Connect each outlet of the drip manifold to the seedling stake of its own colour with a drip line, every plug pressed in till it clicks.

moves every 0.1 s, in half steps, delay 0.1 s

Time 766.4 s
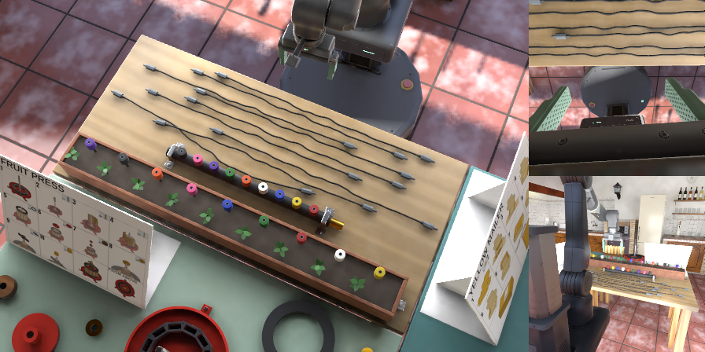C567 R515813450500600500407500536110e557719524

hold
B505500500
B518499500
B533497500
B546496500
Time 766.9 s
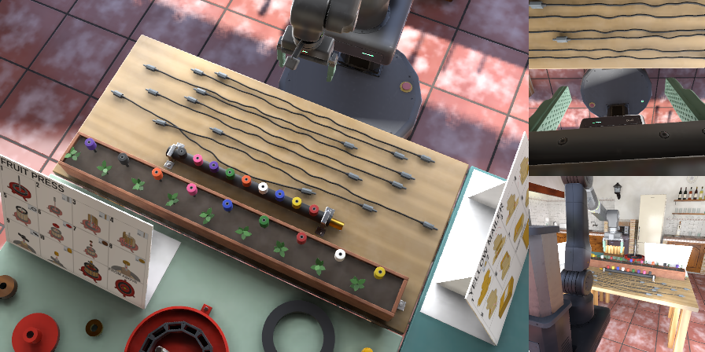C567 R514813446500600500407500536110e556719521

B551496500
B548497500
B538497500
B524498500
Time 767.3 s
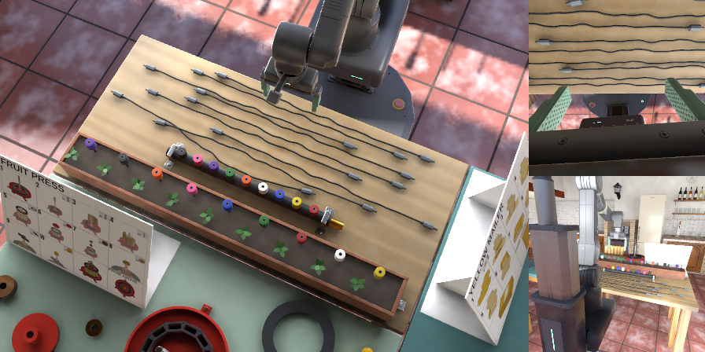C567 R504814426500600500407500536110e547719503

hold
R503496506
R503498504
hold
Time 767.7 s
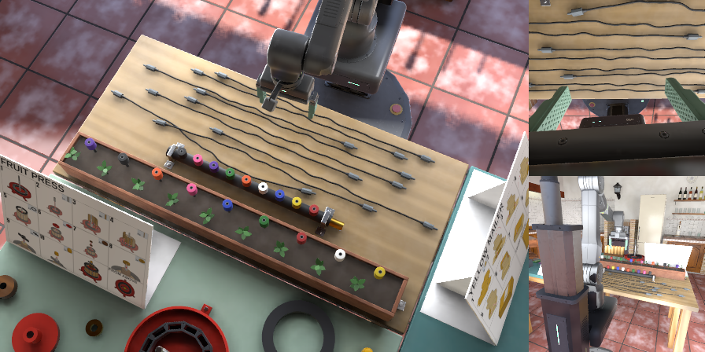C567 R503813424500600500407500536110e544719498

hold
hold
hold
hold
R500506500e500506500
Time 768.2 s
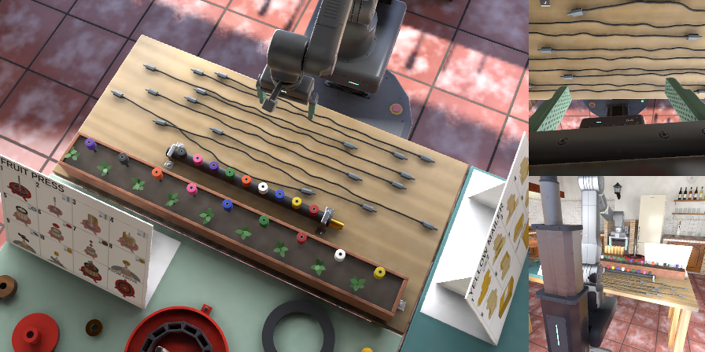C567 R502814423500600500407500536110e544719498

R500520500e500520500
R502534501e500534500
R501546503e499542497
R499552502e499542497
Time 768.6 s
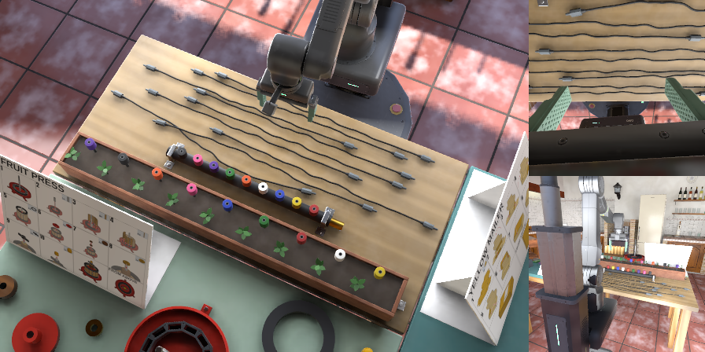C567 R503819423500600500407500536110e544725497

R500546500e499542497
R502542501e500542500
R502540501e500542500
R500538500e500542500
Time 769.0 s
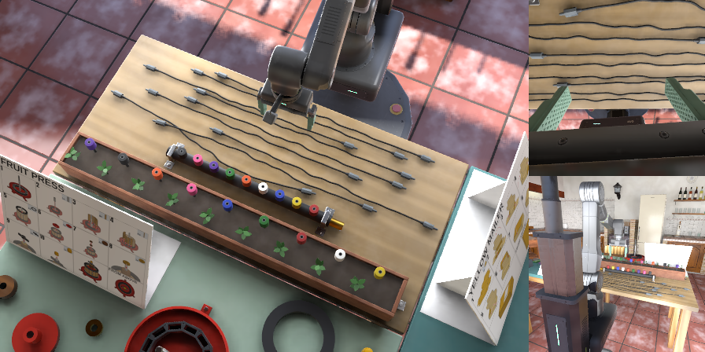C567 R502828423500600500407500536110e544732497

R500538500e500542500
R499536502e501542503
R501526503e502540505
R502512501
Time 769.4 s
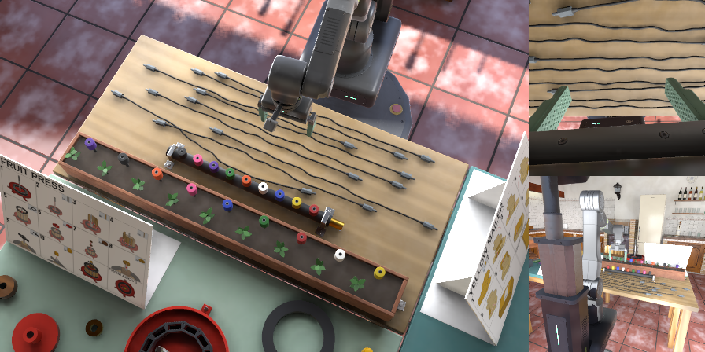C567 R502837423500600500407500536110e544741497

hold
hold
hold
R499500502
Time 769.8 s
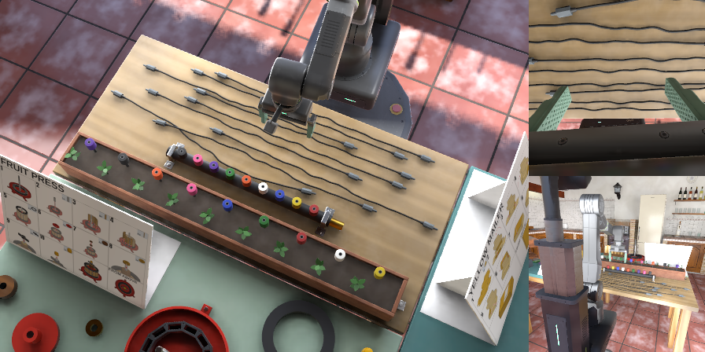C567 R503838423500600500407500536110e544744497

hold
hold
R502498501e502512505
Re503520508
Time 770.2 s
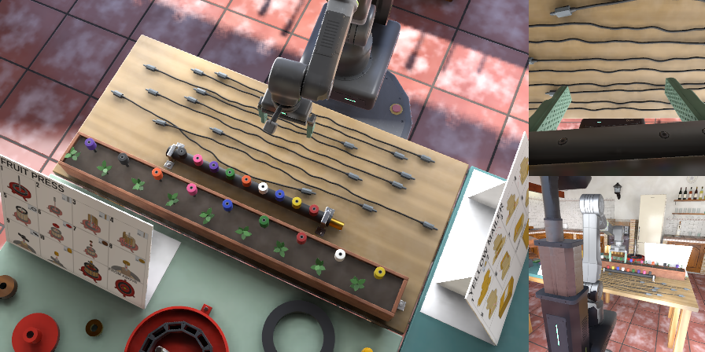C567 R502838423500600500407500536110e544745498

Re503526511
Re503530511
R500498500e503534511
Re503538511
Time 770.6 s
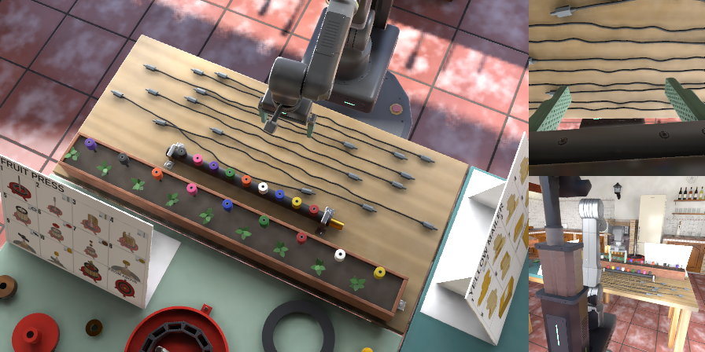C567 R503838423500600500407500536110e545749500

Re503540511
Re503540511
Re503538508
Re503536508
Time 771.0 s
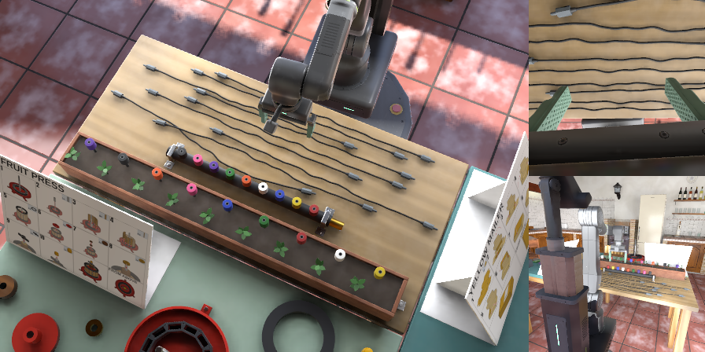C567 R502838423500600500407500536110e546758502

R499502502e502532505
Re501526503
Re501520503
hold
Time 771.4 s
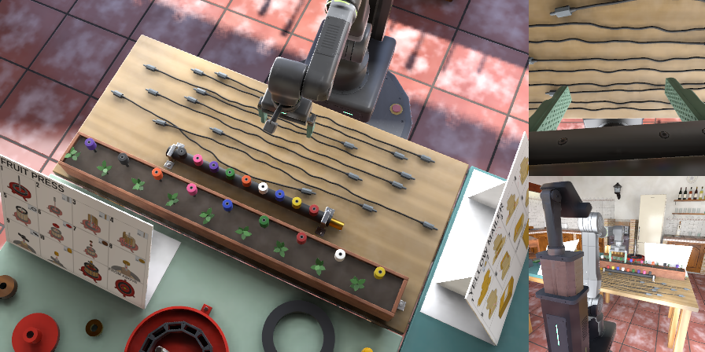C567 R502838423500600500407500536110e546765503

hold
hold
R502502501
hold
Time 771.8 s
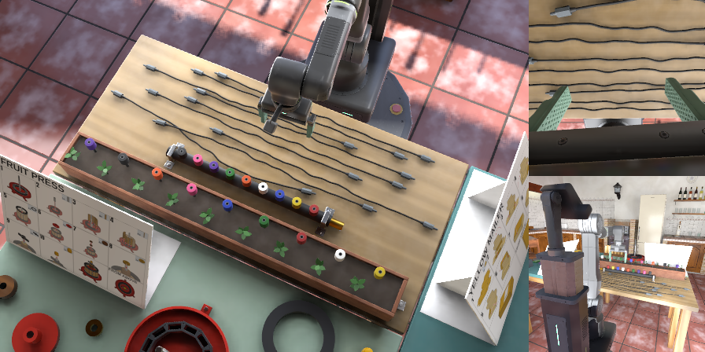C567 R502838423500600500407500536110e546766503

hold
R479482496500494500460
R457464491500486500460
R433450486498478499460
R419444483497472501460
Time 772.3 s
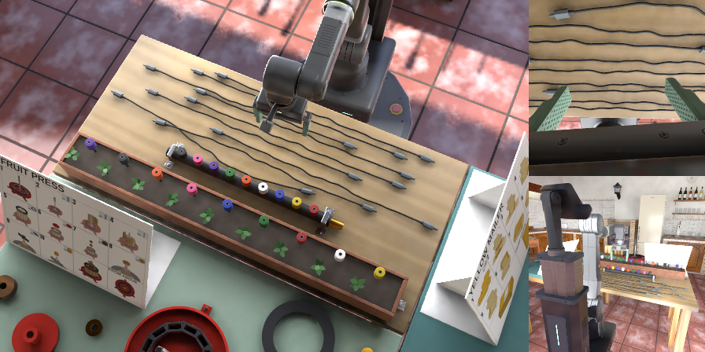C567 R498835422500600500405500532102e545766501

R410446483499470502460
R406452481499468502460
R403462479497466501460
R403472479497468501475
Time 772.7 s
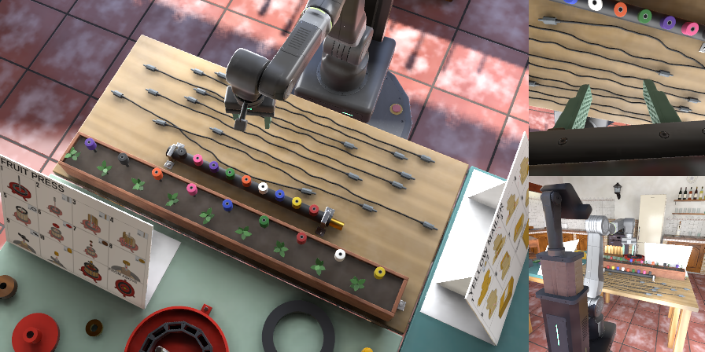C567 R479823418500600499400500510049e537768491

R414482483497472501500
R435492487499478502500
R465496493499488502500
R489498499
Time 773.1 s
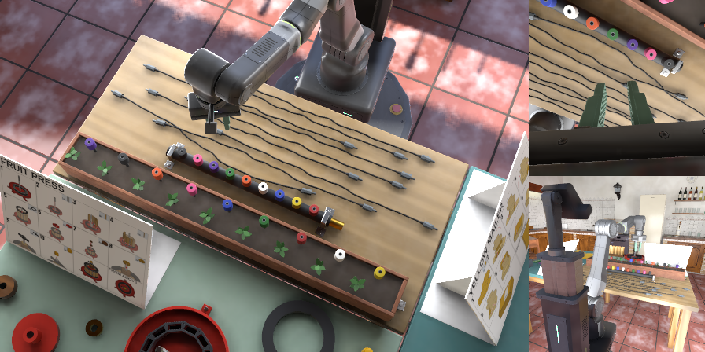C567 R461819414501600497401500489024e526773480

hold
hold
hold
hold
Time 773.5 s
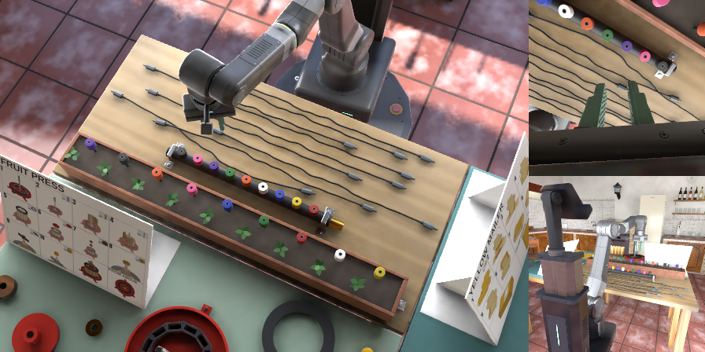C567 R459819414500600497401500487024e525773479

R504498502
hold
R504498502500498500500
hold
R502498501500500500500
R501498503
R497504505504496502500
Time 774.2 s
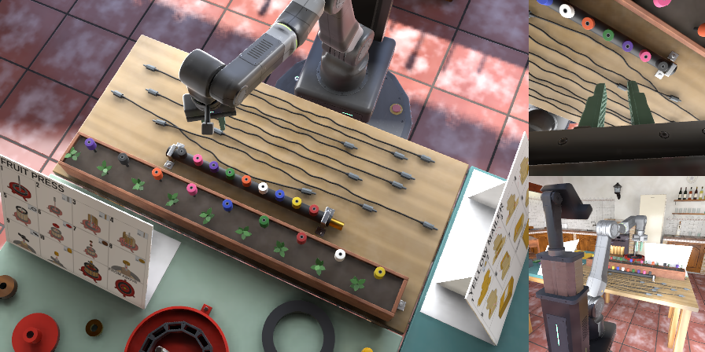C567 R460819414500600497401500487024e525773479

R489512512508488506500
R476524521512480511500
R463536533516476513500
R455546540519472515500
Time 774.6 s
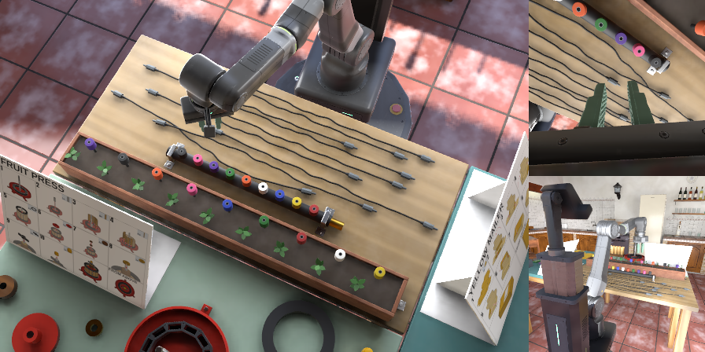C567 R456823417495600504403496476024e525773478

R452548540520472517500
R451548542519472516500
R449548541519472515500
R449548541519470515500
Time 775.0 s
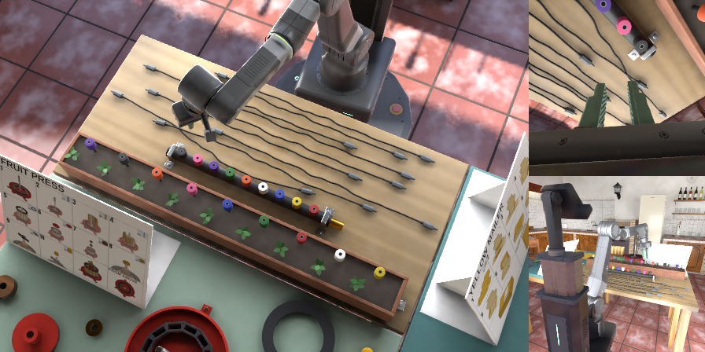C567 R445834425482597515411490455024e524774478

R452548540520470517500
R452546540520472517500
R453548539519472516500
R453550539519472516500
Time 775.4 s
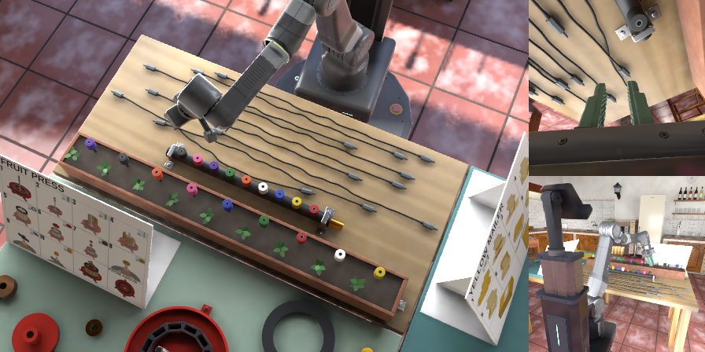C567 R434844434467591524424489436024e522774479

R455550540519472516500
R457554536519472515500
R458558533519470515500
R463558528519470516500
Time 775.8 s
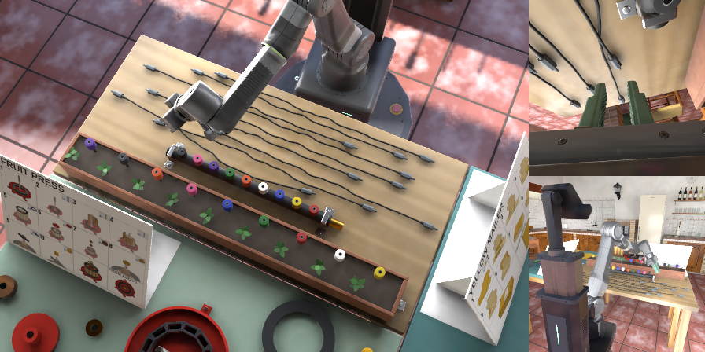C567 R422858442449582528444493418024e518775478

R470554523519472516500
R481544515517474515500
R489528508514478512500
R496514503508486506500
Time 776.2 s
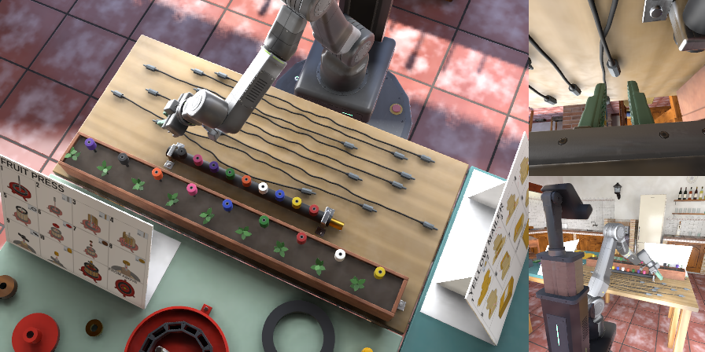C567 R417867445437573527459498409024e515777478

R499506502503494504500
hold
hold
hold
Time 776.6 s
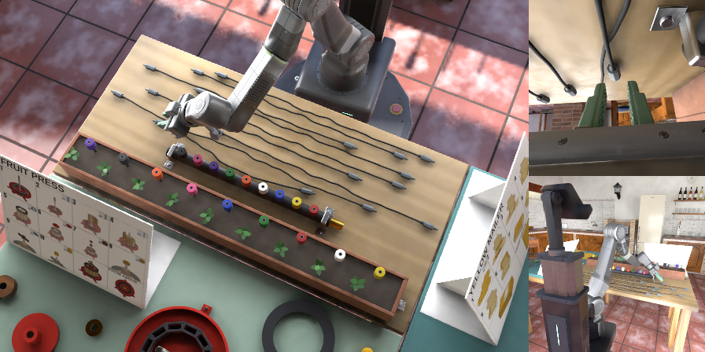C567 R417869446434571526463500407024e515777477

hold
hold
R502496501
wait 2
R500498500
hold
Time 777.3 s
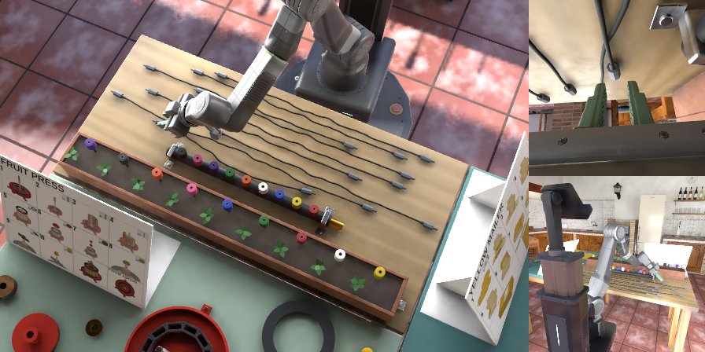C567 R417868446434571526463500407024e515777478

R499500502
R493514505500498500500
R486528506500496500500
R487530507500496500500
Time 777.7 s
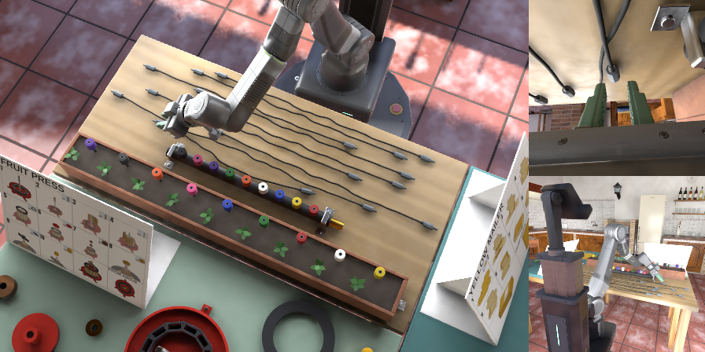C567 R415871446434571525464500407024e514777477

R493522505
R499514502
R502506501
hold
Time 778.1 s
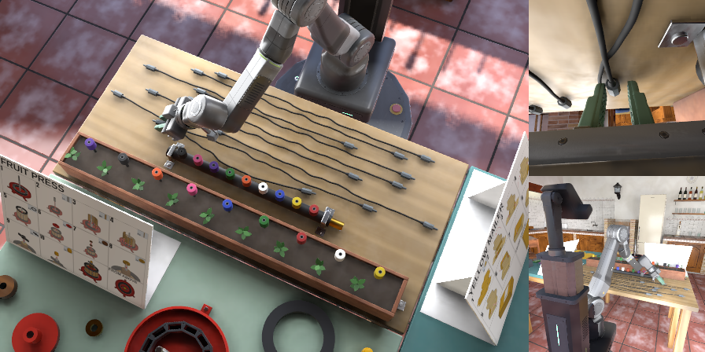C567 R414875447434571524466500406024e511779476

R502502501
R502502501500498500476
hold
hold
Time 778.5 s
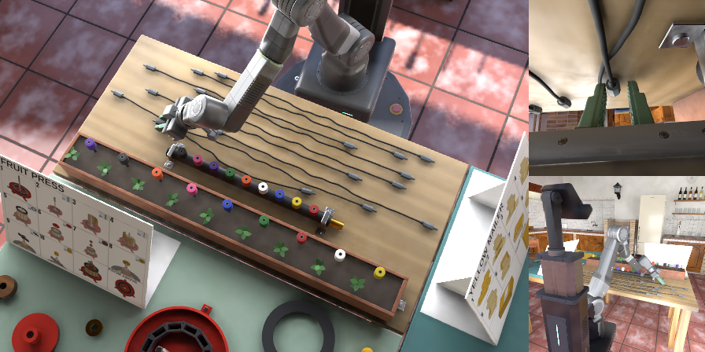C567 R414875447433571524466500406015e511779476

hold
hold
hold
R501494498490506497500
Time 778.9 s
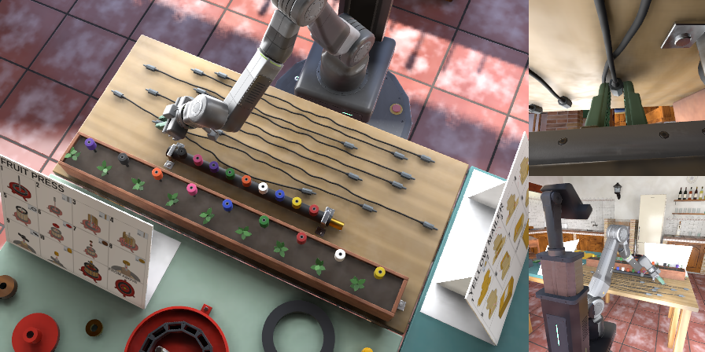C567 R414875447433571524466500406014e511779476

R503484499483514494500
R505470498478518491500
R507458495474522489500
R511452492472522490500
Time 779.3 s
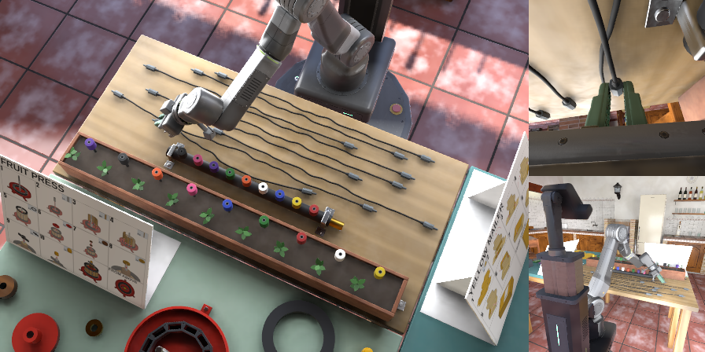C567 R414871446440577521457490410014e512778478

R514454489472522490500
R518456487472522488500
R520460483472524488500
R524462481472524488500
